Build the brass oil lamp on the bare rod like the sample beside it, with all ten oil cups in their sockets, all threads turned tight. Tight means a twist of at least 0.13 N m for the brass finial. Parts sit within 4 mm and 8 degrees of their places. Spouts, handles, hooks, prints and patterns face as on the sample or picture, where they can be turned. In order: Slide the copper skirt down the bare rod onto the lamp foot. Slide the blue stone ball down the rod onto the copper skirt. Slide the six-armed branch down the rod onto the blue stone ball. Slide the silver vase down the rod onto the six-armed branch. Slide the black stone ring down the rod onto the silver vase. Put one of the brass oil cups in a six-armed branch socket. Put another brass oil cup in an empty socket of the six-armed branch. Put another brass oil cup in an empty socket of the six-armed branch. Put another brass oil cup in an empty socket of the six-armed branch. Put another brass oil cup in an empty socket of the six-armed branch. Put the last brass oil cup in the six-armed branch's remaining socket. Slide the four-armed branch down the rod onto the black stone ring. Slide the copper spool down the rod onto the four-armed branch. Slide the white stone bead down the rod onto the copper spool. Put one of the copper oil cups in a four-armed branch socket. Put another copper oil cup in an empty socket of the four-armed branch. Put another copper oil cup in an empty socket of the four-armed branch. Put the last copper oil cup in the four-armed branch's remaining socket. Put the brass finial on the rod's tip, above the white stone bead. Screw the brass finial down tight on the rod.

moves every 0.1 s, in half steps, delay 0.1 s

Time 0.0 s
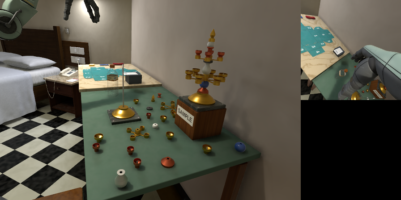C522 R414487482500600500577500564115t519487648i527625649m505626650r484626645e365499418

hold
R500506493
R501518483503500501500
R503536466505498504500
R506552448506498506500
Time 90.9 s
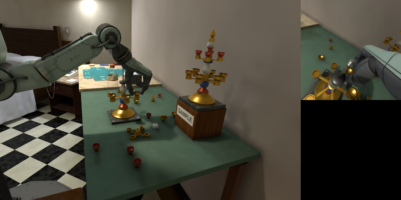C522 R488559424494599516591499541012t520535649i520579650m508553576r487551568e393537369

Rt500502499i500498499m500501500
Rt500499500i500501500m500499500r500499500
Rm500499501r500499500
Rt500499500i500501500
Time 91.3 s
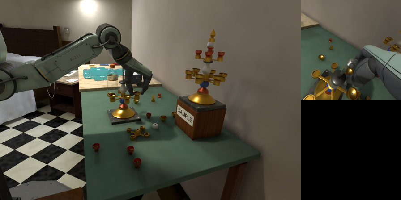C522 R488559424494599516591499541014t519534649i520580650m508553576r487551568e393537369

Ri500501500
Rt500497500i499503500
Rt500494500i499505500m500500503r500499503
Rm500500507r500499506
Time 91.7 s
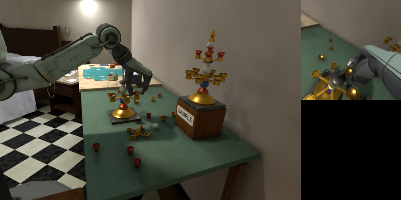C522 R488559424494599516591499541017t519531649i520583650m508553577r487550568e393537369

Ri500501500m500500507r500498507
Rm500500507r500499507
Rm500500503r500500506
Rm499500503r500500504
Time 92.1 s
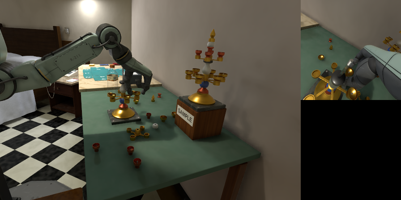C522 R488559424494599516591499541023t519527649i520585650m508552586r487548577e393537369

Rm499500503
hold
R500498500t501498500i500501500m500500502
R502490499498498501500t500495500i499504500
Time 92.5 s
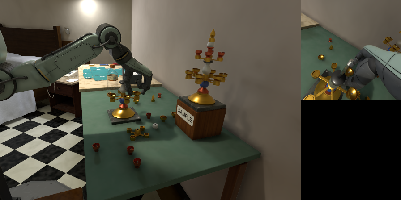C522 R488559424494599516591499541023t519527649i520585650m508552589r487548580e393537369

R502482496497492499500
R509480492491486496500i500503500
R518484487487480494500
R529496485487476494500
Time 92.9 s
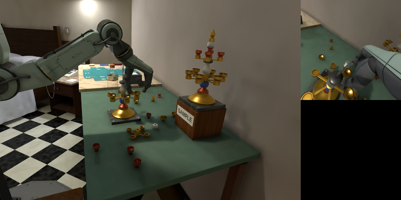C522 R489556423494599512589500546029t519523649i519589650m508552589r487548580e395536370

R536512486486474492500
R542526492485472490500
R542534496485472490500
R541538499486472488500
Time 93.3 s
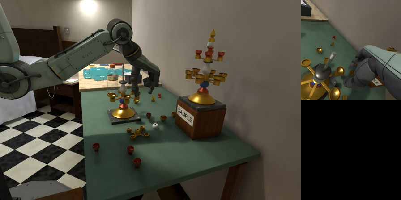C522 R497558420499600500578500563030t519522649i520590650m508552589r487548580e403535372

R542540500487472487500
R546542498489472486500
R548542495491472485500
R548544490491472485500
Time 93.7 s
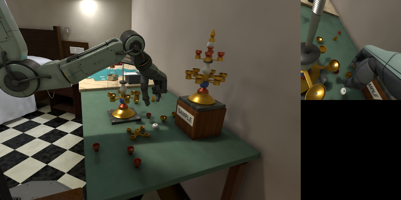C522 R509568419511599491560501580030t519522649i520590650m508552589r487548580e410534373

R544544488492474486500
R529536490496482489500
R515528494498488492500
R505516497500494496500
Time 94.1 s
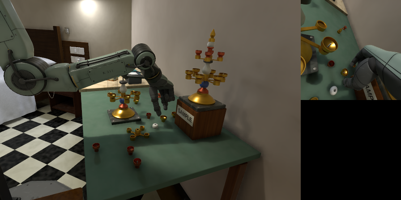C522 R517577417522597488545501589030t519522649i520590650m508552589r487548580e413533373

hold
hold
hold
R503512505t501504500i500496500
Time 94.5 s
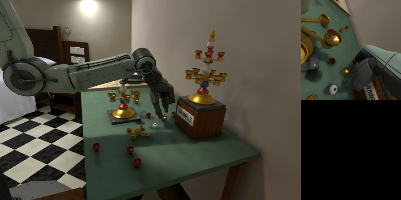C522 R518578417523597489544500590030t519522649i520590650m508552589r487548580e413533373

R504522511t501506500i500494500
R503526510t500505500
R503524505t500504500i500494500
R501514502t499504500i500494500
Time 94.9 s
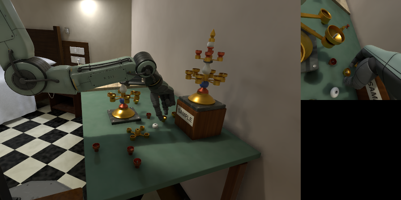C522 R518583418523597489544500590022t520528649i520585650m508552589r487548580e414533373

R500504500t500504500i501494500
Rt500504500i501494500
Rt500504500i500494500
Rt500499500i500498500
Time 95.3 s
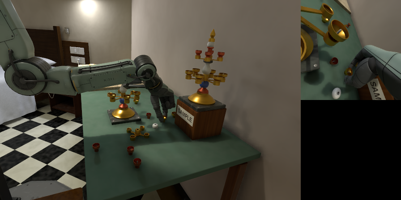C522 R519584419523597489544500590015t519531649i521579650m508552589r487548580e414533373

Rt500504499i500495498m500500499r500500499
Rt501508498i501492497m500500497r500500497
Rt501511497i501491497m500500496r500500496
R500498500m500500496r500500496
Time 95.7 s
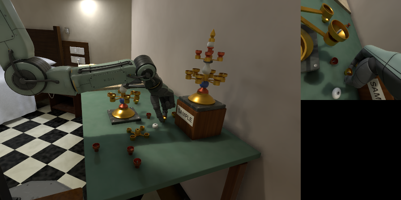C522 R518584418523597489544500590013t519532649i521576650m508552588r487548578e414533373

R497486502500502500500t501510498i502491498m500500496r500500497
R492470502502506499500m500500496r500500497
R480452505503512501500i501490498m500500496r500500497
R467436508505518501500m500500496r500501497
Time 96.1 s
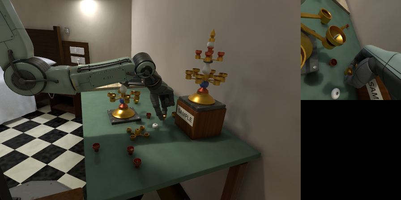C522 R518581419523597489546499589013t520533648i521577650m508553583r487548574e412533373

R459426510505524501500m500500496r500501497
R456422517504528502500
R455422527501530502500m500501497r500501497
R457426537498530501500
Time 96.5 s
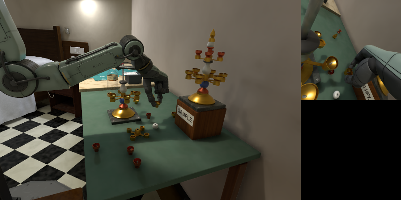C522 R508563422520597488563496578013t520533648i521576650m508553578r487549570e405535373

R457442549497530502500
R456460559495532503500r499502499
R445480561494534501500
R436494557496532500500
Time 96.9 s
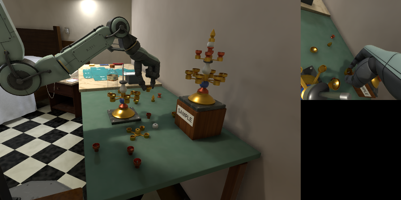C522 R499552431516597482578499563013t520533648i521576650m508554576r486551567e405535377

R436504538498528501500
R443510518498522501500
R463516504498516501500
R482518497500508500500
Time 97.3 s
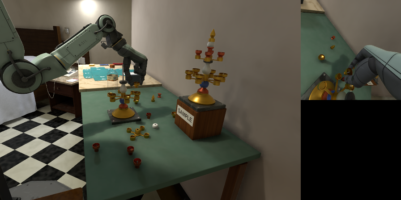C522 R484553439512597477590500544013t520533648i521576650m508554576r486552567e399535379

R495512499
hold
R500500500
hold
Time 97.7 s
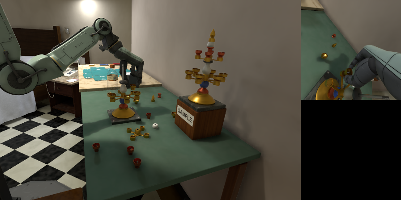C522 R483555439511597477591500542013t520533648i521576650m508554576r486552567e398535378

R500502500
R499508498
R499514498500502500500
R499516498
R500516500
